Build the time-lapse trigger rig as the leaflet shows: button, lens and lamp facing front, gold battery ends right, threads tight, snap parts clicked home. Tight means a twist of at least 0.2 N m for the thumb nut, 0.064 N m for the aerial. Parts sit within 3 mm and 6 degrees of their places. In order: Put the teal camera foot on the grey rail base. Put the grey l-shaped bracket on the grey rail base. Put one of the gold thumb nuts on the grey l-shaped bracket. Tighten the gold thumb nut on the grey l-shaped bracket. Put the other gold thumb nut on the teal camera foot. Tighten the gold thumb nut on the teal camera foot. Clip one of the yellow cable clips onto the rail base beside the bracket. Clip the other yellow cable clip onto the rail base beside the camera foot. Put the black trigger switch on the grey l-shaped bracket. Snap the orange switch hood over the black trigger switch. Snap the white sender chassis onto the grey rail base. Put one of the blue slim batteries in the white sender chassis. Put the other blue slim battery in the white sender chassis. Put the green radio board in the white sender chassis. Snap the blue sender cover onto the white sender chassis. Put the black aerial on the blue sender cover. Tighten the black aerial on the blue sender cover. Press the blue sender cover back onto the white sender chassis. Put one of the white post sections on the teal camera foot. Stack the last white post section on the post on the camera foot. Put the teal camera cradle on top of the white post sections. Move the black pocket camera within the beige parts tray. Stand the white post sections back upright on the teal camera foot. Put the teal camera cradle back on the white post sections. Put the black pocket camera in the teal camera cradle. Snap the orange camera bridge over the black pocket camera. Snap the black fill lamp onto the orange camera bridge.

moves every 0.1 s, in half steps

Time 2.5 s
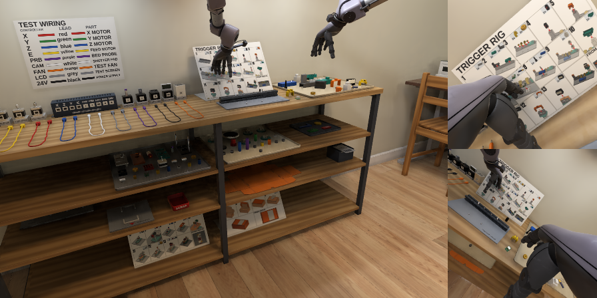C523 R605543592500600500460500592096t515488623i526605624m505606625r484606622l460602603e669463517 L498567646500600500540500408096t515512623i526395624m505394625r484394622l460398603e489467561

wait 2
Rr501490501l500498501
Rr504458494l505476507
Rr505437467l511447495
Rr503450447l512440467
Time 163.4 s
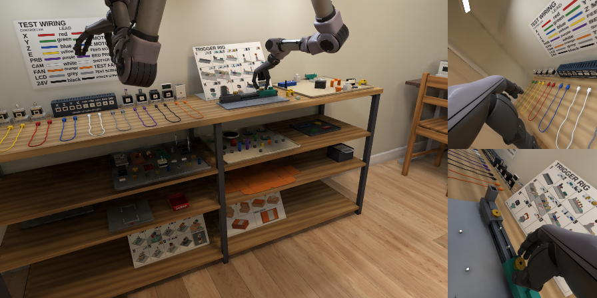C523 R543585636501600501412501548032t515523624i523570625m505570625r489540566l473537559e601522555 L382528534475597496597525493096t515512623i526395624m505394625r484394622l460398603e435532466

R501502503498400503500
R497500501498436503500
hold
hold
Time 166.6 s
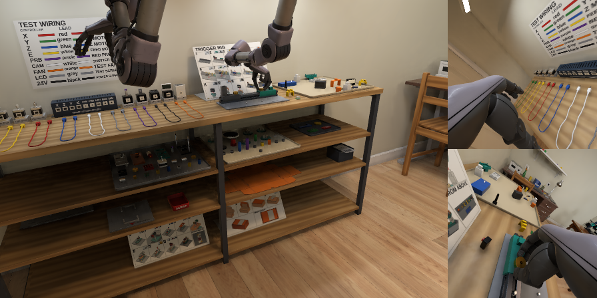C523 R543585637500600500600500506019t514530624i522565625m505564626r488543555l472540551e547531559 L382528534475597496597525493096t515512623i526395624m505394625r484394622l460398603e435532466

R499498502500484500500t501503500i500499500m500498500
R499494502500466500500t500499500i500501500m500501500
R500492500500446500500
R500494500500422500500t499499500i500501500
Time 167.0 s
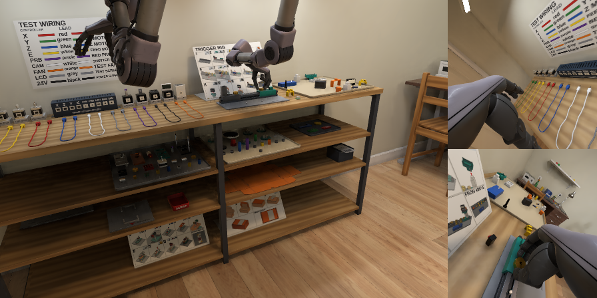C523 R543584637500600500595500530022t514529624i522566625m505566626r488543555l472540551e550534554 L382528534475597496597525493096t515512623i526395624m505394625r484394622l460398603e435532466

R501498498500406500500t500499500i500501500m500500499
R502500497502394501500t500497500i500503500m500503499
R500502496502394501500t500495500i500504500m500506500r500499503l500499502
R502500497502394501500m500505500r500497506l501498505
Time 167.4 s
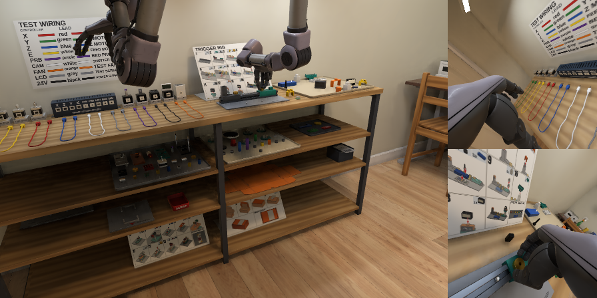C523 R543584637501600500551500586028t514526624i522569625m505569625r488543556l472540551e566537542 L382528534475597496597525493096t515512623i526395624m505394625r484394622l460398603e435532466

R501500498501394503500t501497500m500502500r500497507l501498506
R503500499501394503500r500499506l500499505
R503500499499392502500r500500505l500500504
R504500498499394502500
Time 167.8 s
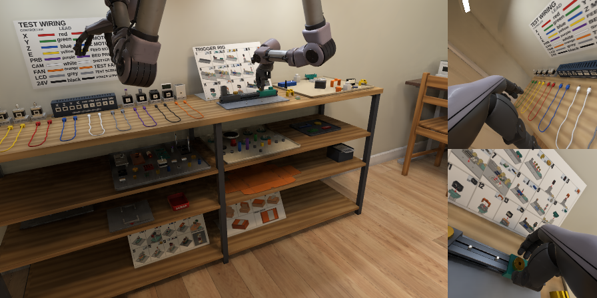C523 R543584637501600500476500597032t515523624i523570625m505571625r489540564l473538558e587532541 L382528534475597496597525493096t515512623i526395624m505394625r484394622l460398603e435532466

R503500499501394503500
R503500499501394503500
R503502499499394502500
R502504501496394502500
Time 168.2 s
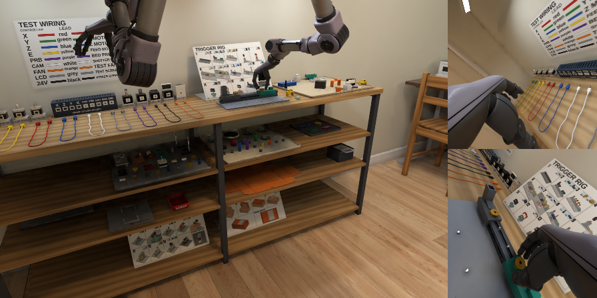C523 R543585636501600501414501551033t515523624i523570625m505571625r489540566l473538559e601522554 L382528534475597496597525493096t515512623i526395624m505394625r484394622l460398603e435532466

R501504503496402502500
R499500502498436503500
hold
R502502497497496501500
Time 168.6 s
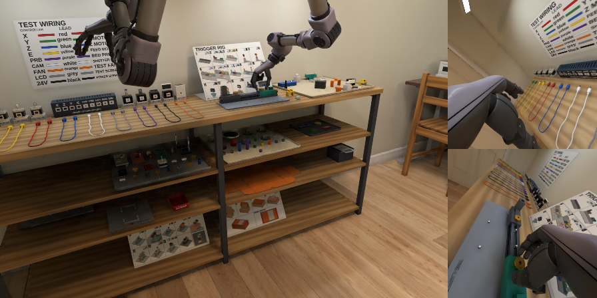C523 R543585637500600501400500506033t515523624i523570625m505571625r489540566l473538559e597520564 L382528534475597496597525493096t515512623i526395624m505394625r484394622l460398603e435532466

hold
hold
R500500500500504500500t500501500m500498500
R500500500500506500500t500505500i500496500m500495500
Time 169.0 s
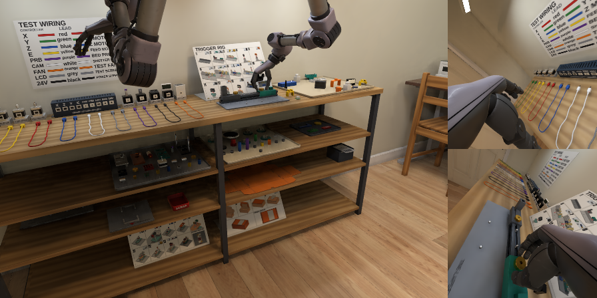C523 R543585637500600501400500507032t515523624i523570625m505570625r489540566l473538559e597520564 L382528534475597496597525493096t515512623i526395624m505394625r484394622l460398603e435532466

R500500500500510500500m500495500
R500498500500516500500t500504500m500495500
R500500500500526500500t500504500i500496500m500496500
R500502500498538499500
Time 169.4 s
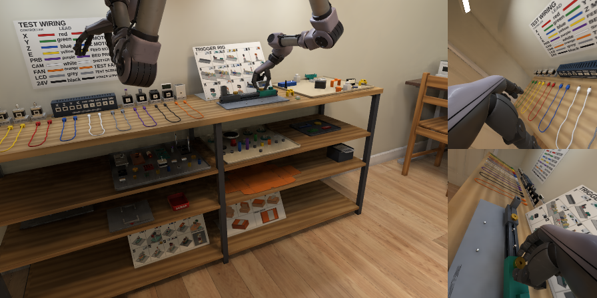C523 R543585637500600500402500519022t515528624i522566625m505565626r489540566l473538559e599520562 L382528534475597496597525493096t515512623i526395624m505394625r484394622l460398603e435532466

R500502500498560499500t500502499i500500499m500498499
R498502499500582500500t501506498i500499499m500497498r500500497l500500498
R499502497502592501500t501509498i500497499m500496498
R497500498502596501500t501509498i500496499r500500497l500500497
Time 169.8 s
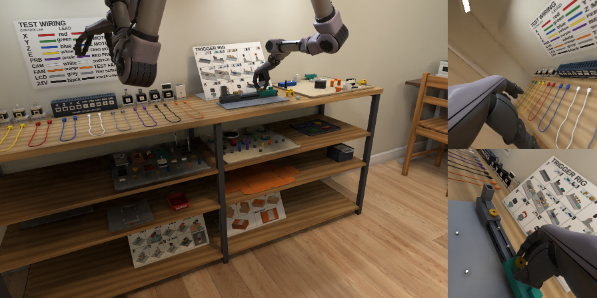C523 R543585637500600499426500567020t515530624i522566625m505564625r489540563l473538558e599524551 L382528534475597496597525493096t515512623i526395624m505394625r484394622l460398603e435532466

R496500500501594498500m500495498r500500497
R497500501501596498500t502509498i500495499m500494498l500500498
R497500501501596498500r500500497l500500498
R496500502501596498500r500501497l500500498
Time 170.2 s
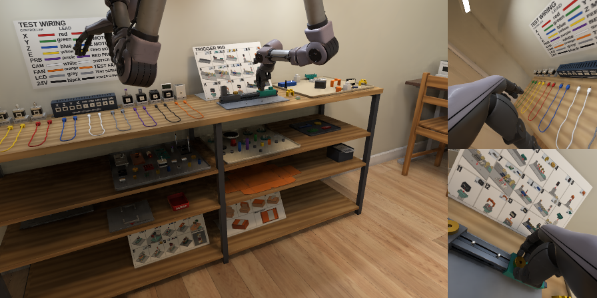C523 R543585637499600499486500599019t515530624i522565625m505564625r489540560l473538555e585533540 L382528534475597496597525493096t515512623i526395624m505394625r484394622l460398603e435532466

R496500502501596498500
R496500502501596498500r500501498l500501498
R496500502499594497500
R498500503498594499500r500501498l500501498
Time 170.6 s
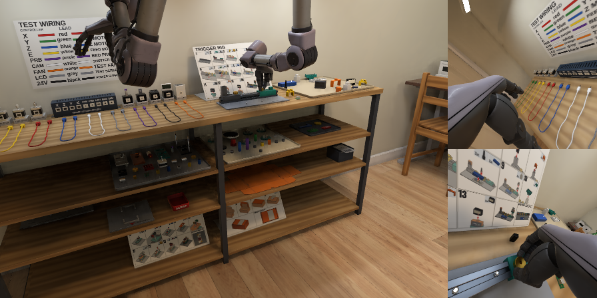C523 R543585637499600500545500589019t515530624i522565625m505563625r488541558l473538553e566537541 L382528534475597496597525493096t515512623i526395624m505394625r484394622l460398603e435532466

R498500503498596499500
R498500503498594499500
R498500503498596499500t502510497r500501499l500501499
R498500503497590498500
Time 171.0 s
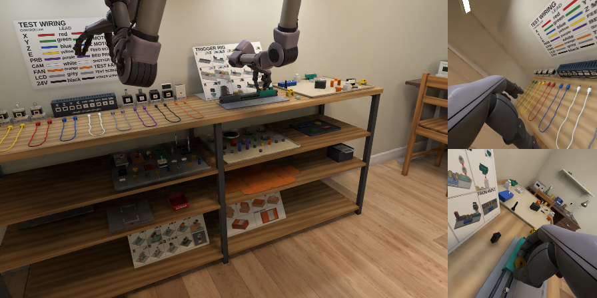C523 R543585637499600501595501531019t515530624i522564624m505563625r488542556l472539551e551534553 L382528534475597496596525493096t515512623i526395624m505394625r484394622l460398603e435532466

R498500503497556498500
R499498502498522499500
hold
hold
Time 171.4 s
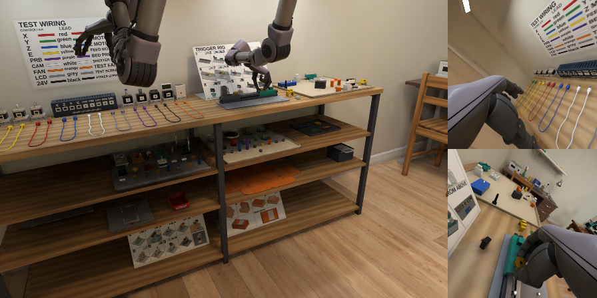C523 R543585637500600501600500506019t515530624i522564625m505564625r488543555l472540551e547531559 L382528534475597496597525493096t515512623i526395624m505394625r484394622l460398603e435532466

R499500502498492499500t502507498i500497499m500496499
R499498502500484500500t501502500i500499500m500499500
R499494502500466500500t500499500i500501500m500501500
R499492502500446500500
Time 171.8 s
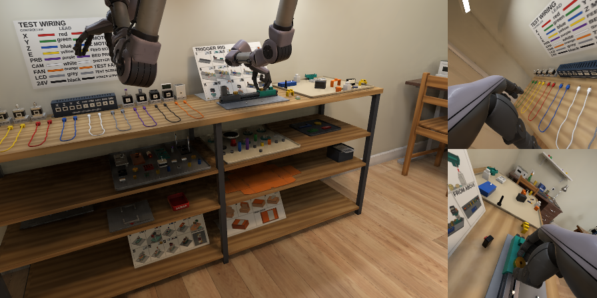C523 R543585637500600500599500514020t515529624i522565625m505564626r488543555l472540551e549533557 L382528534475597496597525493096t515512623i526395624m505394625r484394622l460398603e435532466

R499494502500422500500t500499500i500501500
R499498497499406502500i500501500m500500499
R500500496500398500500t500497500i500503500m500502499
R502500497502396501500t500496500i500503500m500504500
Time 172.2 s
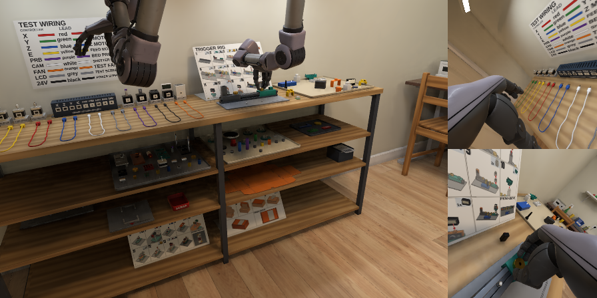C523 R542584637500600499567500574024t515528624i522567625m505566625r488543555l472540551e560537544 L382528534475597496597525493096t515512623i526395624m505394625r484394622l460398603e435532466

R501500498502396501500i500502500m500504500r500500501
R502500497501396503500t500497500i500501500r500498505l500499504
R501500498501396503500i500501500r500499505
R503500499501396503500r500499505l500499505
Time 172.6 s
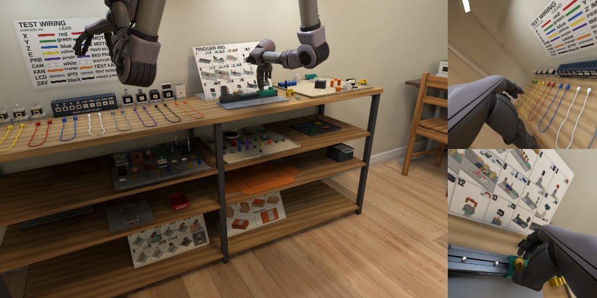C523 R543584637501600500496500600031t515524624i522569625m505570625r488541559l473539554e581534540 L382528534475597496597525493096t515512623i526395624m505394625r484394622l460398603e434532466

R503500499499398502500i500501500r500499505l500499504
R504500498499398502500r500499505l500499504
R503502499499396502500r500499504
R503504499498396503500
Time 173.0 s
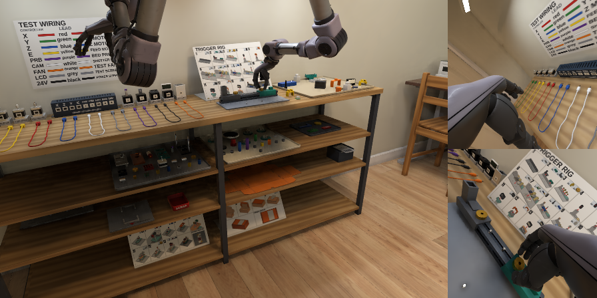C523 R543584636502600501429501570032t515524624i523570625m505570625r489540565l473538559e598525549 L382528534475597496597525493096t515512623i526395624m505394625r484394622l460398603e435532466

R502504501498396503500
R503504502498402503500
R499500502498436503500
R497498501498474503500
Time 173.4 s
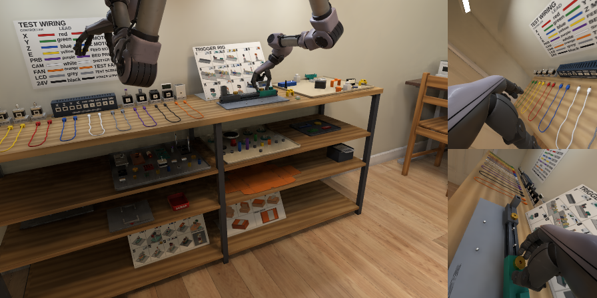C523 R543585637500600501401500514032t515524624i523570625m505570625r489540566l473538559e598520563 L382528534475597496597525493096t515512623i526395624m505394625r484394622l460398603e435532466

hold
hold
R502500501498504499500t500501500m500499500
R501502498498506499500t500504500i500497500m500496500
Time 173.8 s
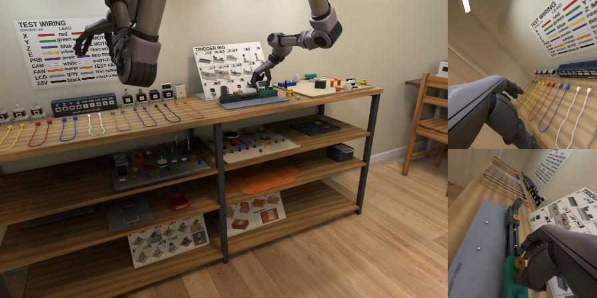C523 R543585637500600500401500512031t515524624i523570625m505570625r489540566l473538559e598520564 L382528534475597496597525493096t515512623i526395624m505394625r484394622l460398603e435532466

R501502498500510500500
R499500497500516500500t500504500m500496500
R500500500500526500500t500503500i500497500m500496500
R500502500500538500500t500503500
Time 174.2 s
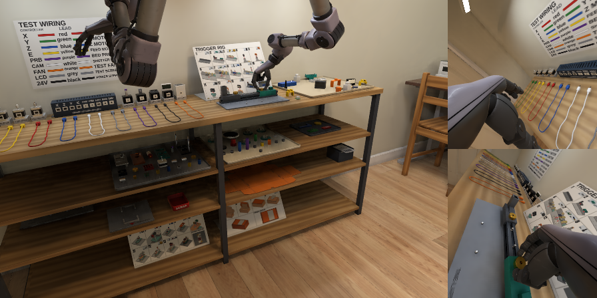C523 R543585637500600500403500525023t515528624i522567625m505566625r489540566l473538559e599520561 L382528534475597496597525493096t515512623i526395624m505394625r484394622l460398603e435532466

R499500497500560500500i500497500m500501500
R499500497500580500500t501500500i500501500m500499500
R498502499500590500500t501504499i500499500m500497499r500500499
R497502501501592498500t501508498i500497499m500494498r500500497l500500497
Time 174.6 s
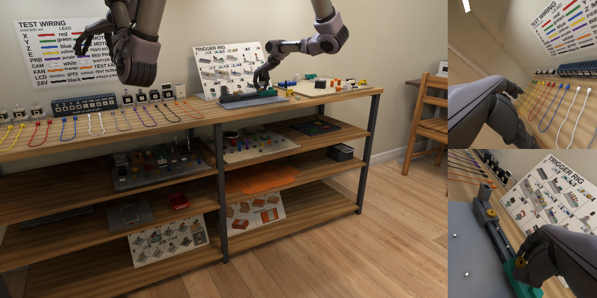C523 R543585636500600499429500570022t515529624i522566625m505566626r489540566l473538559e599525550 L382528534475597496597525493096t515512623i526395624m505394625r484394622l460398603e435532466

R497500501501592498500t500510497i500495499m500494498
R497500498503594499500r500500497
R497500501501596498500t502510497m500495498r500500497l500500498
R496500502501594498500t502509498m500494498l500500498
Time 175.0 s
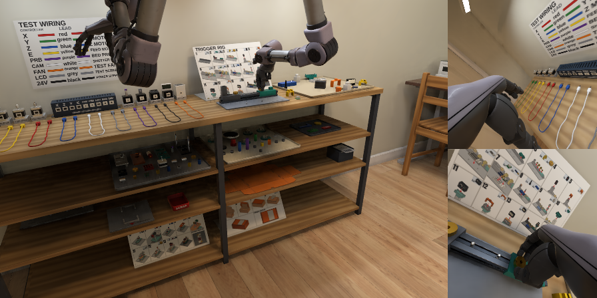C523 R543585636499600500489500599019t514531623i522566625m505564625r489540562l473538556e584534540 L382528534475597496597525493096t515512623i526395624m505394625r484394622l460398603e435532466

R498500503501594498500r500500497l500500498
R498500503499594497500l500501498
R498500503499592497500r500501497l500501498
R498500503499592497500
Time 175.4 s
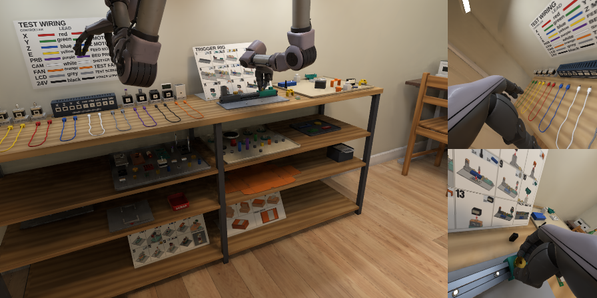C523 R543585637499600500555500584019t515530624i522565625m505563625r489540559l473539553e565537542 L382528534475597496596525493096t515512623i526395624m505394625r484394622l460398603e435532466

R499500502498594499500t502511497m500496499r500501498l500501498
R498500503498596499500
R498500503498594499500
R501500503498588499500t503510497r500501499l500501499
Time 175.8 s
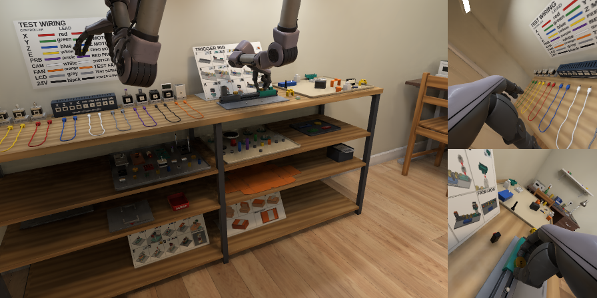C523 R543585637499600501595501531019t514530624i522565625m505564625r488541557l472540551e551534553 L382528534475597496596525493096t515512623i526395624m505394625r484394622l460398603e435532466

R501500503498556499500
hold
R500500500498504499500
hold
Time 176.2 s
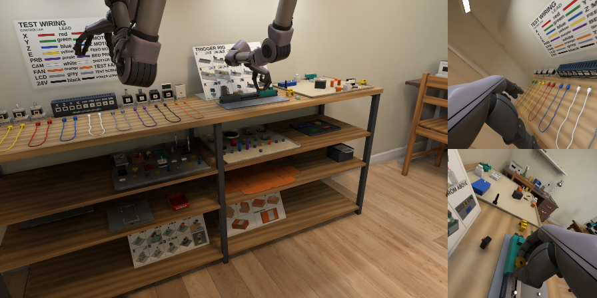C523 R543585637500600501600500506019t515530624i522565625m505564625r488542556l472540550e547532559 L382528534475597496597525493096t515512623i526395624m505394625r484394622l460398603e435532466

Rt502508498m500496498
R501498503498494499500t500502500i500499500m500499500
R501498503500484500500t500499500i500501500m500501500
R499494502500466500500
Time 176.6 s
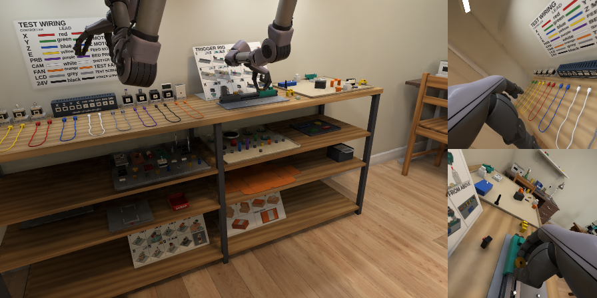C523 R543585637500600500599500511021t515529624i522565625m505564626r488542556l472540550e548532558 L382528534475597496597525493096t515512623i526395624m505394625r484394622l460398603e435532466

R500492500499446502500t500499500i500501500m500501500
R498494499500420500500i500501500m500501500
R499500497500402500500t500497500i500503500m500502500
R500502496500392500500t500496500i500503500m500504500
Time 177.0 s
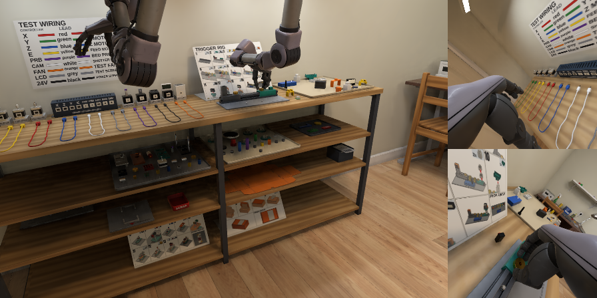C523 R542584637500600499580500561024t515528624i522567625m505567626r488542556l472540550e557536547 L382528534475597496597525493096t515512623i526395624m505394625r484394622l460398603e435532466

R502500497502388501500t500497500i500502500
R504498498502388501500t500498500i500501500m500503500r500499503l500499503
R502500497501388503500i500501500r500498506l500499504
R501500498501390503500t500498500r500498506l500499504
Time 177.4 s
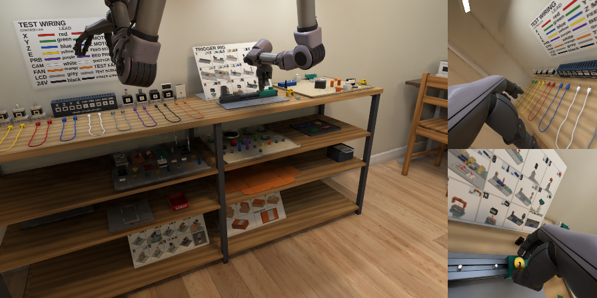C523 R543584637501600500509500600030t515525624i522569625m505571626r488541559l472540553e578535539 L382528534475597496597525493096t515512623i526395624m505394625r484394622l460398603e435532466

R501500498501390503500i500501500r500499506l500499505
R503500499501390503500r500500504
R504502500498388503500r500500503l500499504
R504504500498392503500l500499502
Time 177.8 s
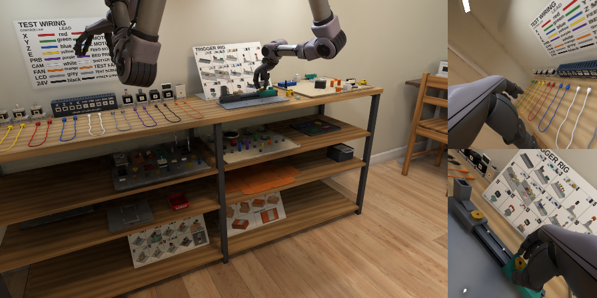C523 R543585636501600500434501575032t515523624i523570625m505571626r489540565l473538558e597526548 L382528534475597496597525493096t515512623i526395624m505394625r484394622l460398603e435532466

R502504501499398502500r500500501
R500502500499434502500
R499500502498474503500
hold
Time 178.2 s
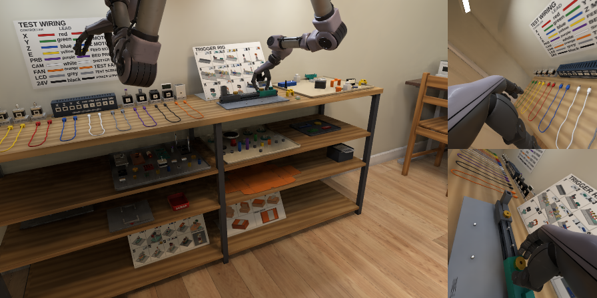C523 R543585637500600501406500535032t515523624i523570625m505571626r489540566l473538559e600521558 L382528534475597496597525493096t515512623i526395624m505394625r484394622l460398603e435532466

hold
R500500500499504502500m500498499
R500500500499508502500t500504500i500497500m500494499
R500502500500512500500
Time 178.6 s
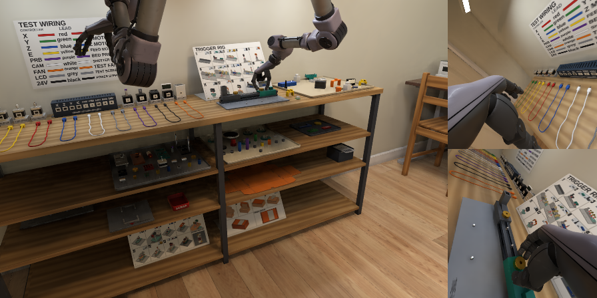C523 R543585637499600500407499537030t515524624i523570625m505569625r489540566l473538559e601521558 L382528534475597496597525493096t515512623i526395624m505394625r484394622l460398603e435532466

R498500499500516500500t500504500i500496500m500496500
R498500499500524500500t500503500i500496500m500497500
R500500500500538500500t500503500i500496500
R498502499498562499500t500501500i500499500m500501500
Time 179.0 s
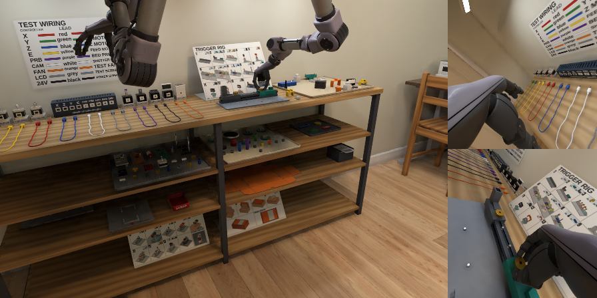C523 R543585637500600500416500554022t515528624i522565625m505564625r489540566l473538559e600522554 L382528534475597496597525493096t515512623i526395624m505394625r484394622l460398603e435532466

R498502499498582499500t501502500m500499500
R498502499501592498500t501507498i500497499m500496499r500500497l500500498
R497500501501598498500t501510497i500496499m500494498
R497500501501598498500r500500497l500500497
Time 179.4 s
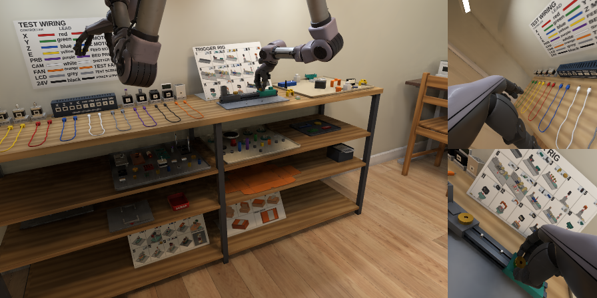C523 R543585637499600499465501594020t515530624i522565625m505564625r489540564l473538558e590531542 L382528534475597496597525493096t515512623i526395624m505394625r484394622l460398603e435532466

R496500502501598498500t502509498i500494499m500494498r500500497
R496500502501596498500l500500498
R498500503501596498500r500500497l500500498
R499500502499596497500i500496499r500501497l500500498
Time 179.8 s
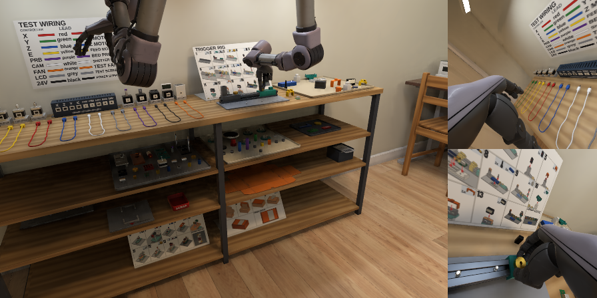C523 R543585637499600500535500594019t514529624i522563625m505563625r489540560l473538555e571537540 L382528534475597496597525493096t515512623i526395624m505394625r484394622l460398603e435532466

R498500503499598497500
R498500503498600499500r500501497l500501498
R499500502498596499500
R499500502498600499500
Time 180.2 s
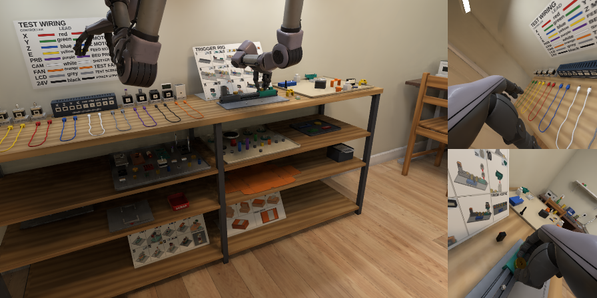C523 R543585637499600501583501555019t512529624i522563625m505564625r488541557l473538553e554535550 L382528534475597496597525493096t515512623i526395624m505394625r484394622l460398603e435532466

R499500502497592498500t506511497i500497499r500501499l500501498
R500500500497560498500
hold
R499500497t501507498i500499499m500492497r500501500l500501500
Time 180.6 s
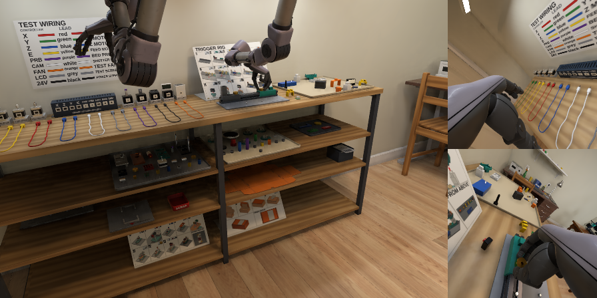C523 R543585638500600501600500506018t516531624i522562625m505565626r488542556l472539551e547531560 L382528534475597497597525493096t515512623i526395624m505394625r484394622l460398603e435532466

Ri500498499l500501500
Rt500506499i500498500m500494498
R499500497500494500500t501502499i500499500m500498499
R499498497500486500500t501500500i500500501m500501500r500499500l500499500
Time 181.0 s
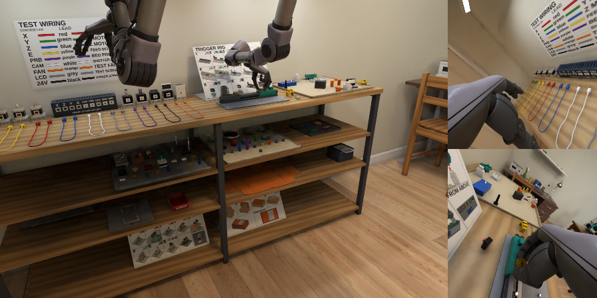C523 R543585638500600501600500508019t515530624i522563625m505565626r488543556l472540551e547531559 L382528534475597496597525493096t515512623i526395624m505394625r484394622l460398603e435532466

R499496497499468502500t501500500i500501500
R499492497499446502500t500499500m500501500
R499494497500426500500i500501499m500501500
R499498497500412500500t500497500i500503500m500503500
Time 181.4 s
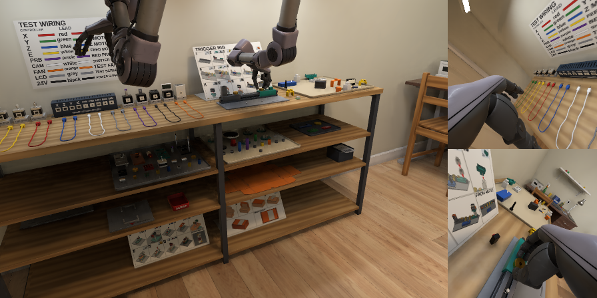C523 R542584637499600500593500536022t516529624i522565625m505567626r488542556l472539551e553535551 L382528534475597496597525493096t515512623i526395624m505394625r484394622l460398603e435532466

R501502498500406500500t500497500i500504500m500504500
R501504498502404501500t500497500
R501506498502402501500t499497500i500502500r500499505l500499504
R501506498502408501500i500502500l501498505
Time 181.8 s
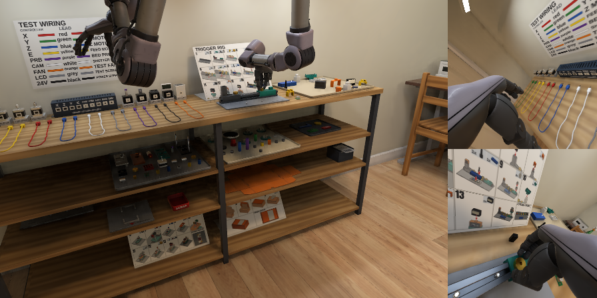C523 R543585637500600499541500591030t516525624i522569625m505571626r488542557l473539552e568537541 L382528534475597496597525493096t515512623i526395624m505394625r484394622l460398603e435532466

R500502500502444501500r500500506l501498505
Rm500500499r500499505l500499505
R497500501501496503500r500499505
R500502500t500499501
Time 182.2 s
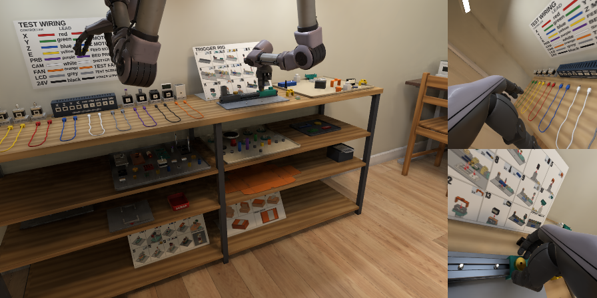C523 R542585637500600500517500599032t515524624i523570625m505571625r489540565l473537559e575536539 L382528534475597496597525493096t515512623i526395624m505394625r484394622l460398603e435532466

hold
hold
hold
Rt500504499i500498500m500497500
Rt500506499i499494500m500494500
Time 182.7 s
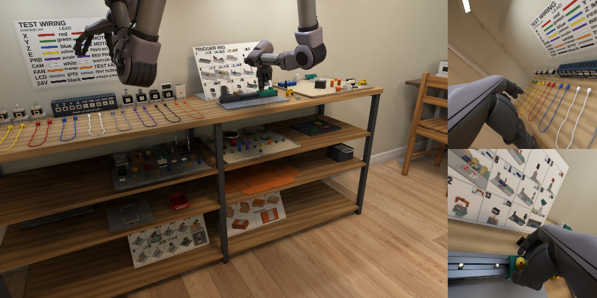C523 R543585637500600500516500599029t515525624i522569625m505569625r489540566l473537559e576536539 L382528534475597496597525493096t515512623i526395624m505394625r484394622l460398603e435532466

Ri499491500m500491500
Rt500503500i500496500m500496500
Rt500503500i500496500
Rt500507498i500497499m500497498
Rt502522492i499489496m500489495r500500497l500501498
Rt504536484i499482493m500482492l500500497
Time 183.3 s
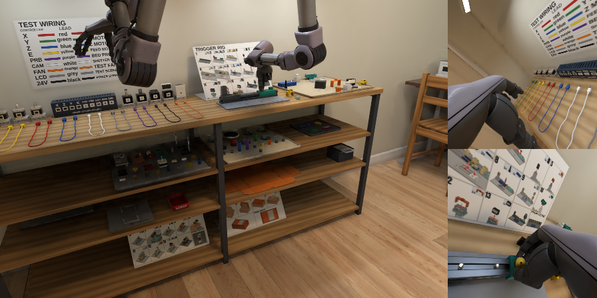C523 R543586637500600500516500599018t515530624i522563625m505564625r489540565l473538559e576536539 L382528534475597496597525493096t515512623i526395624m505394625r484394622l460398603e435532466

Rt505538482i498480492m500481491r500500497
R502502501t505538482i498479492m500480491r500500497l500500498
R502502501500506500500t505538481l500500498
R502502501500514500500r500500497l500500498
